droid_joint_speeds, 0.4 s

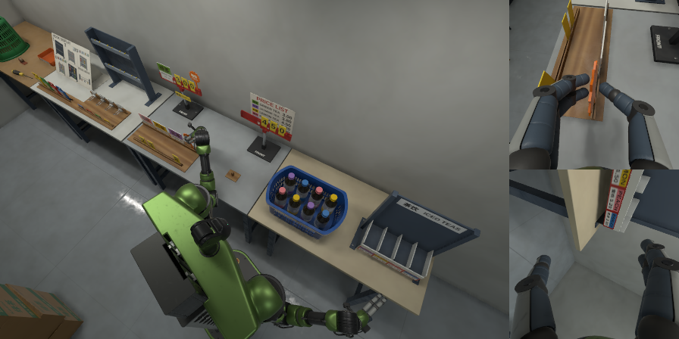R joints 50 7 134 6 -109 -48, 465 -537 109, 90 -20 -39, 43 29 85, 126, tips 0 -75 146, 12 74 147, -12 74 147. L joints 56 26 116 -9 -86 124, 315 764 150, -34 66 -67, 91 40 -6, 14, tips 0 16 145, 12 -15 146, -12 -15 146. Torso joints 366. Base. Camera 4 -285 1442, 32 41 -86, 78 -62 -1

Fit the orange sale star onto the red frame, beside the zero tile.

[0.00, 0.00, 0.00, 0.00, 0.00, 0.00, 0.00, 0.000, 0.000, 0.000, 0.000, 0.000, 0.000, 0.000, 0.000, 0.000, 0.00, -0.04, -0.02, 0.00, 0.06, 0.01, 0.98, 0.000, -0.012, 0.000, 0.000, 0.011, 0.000, 0.000, 0.011, 0.000, 0.000, 0.000, 0.000, 0.000]
